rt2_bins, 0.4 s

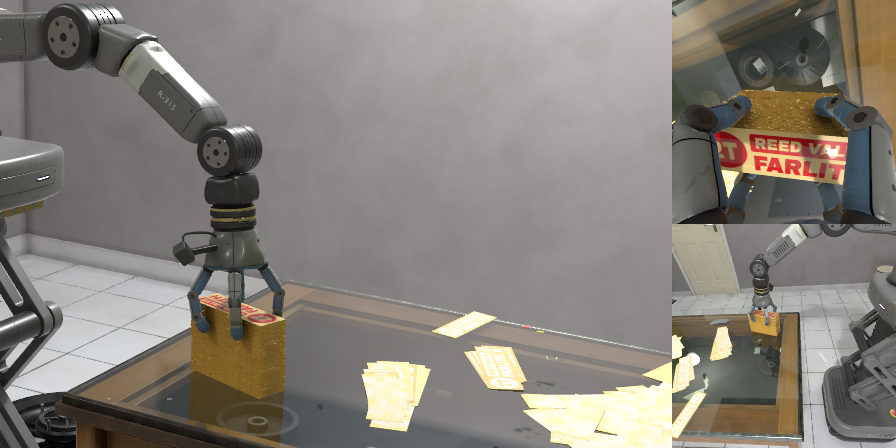R 564 -38 81, 12 -5 -99, -45 89 -10, 76, tips 0 -47 123, 44 0 123, 0 43 124, -42 0 123. Camera 1223 -1218 554, -40 89 -24, 91 42 6

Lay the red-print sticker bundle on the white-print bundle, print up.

0 128 128 156 128 128 128 0 128 116 128 141 128 128 128 141 127 115 128 128
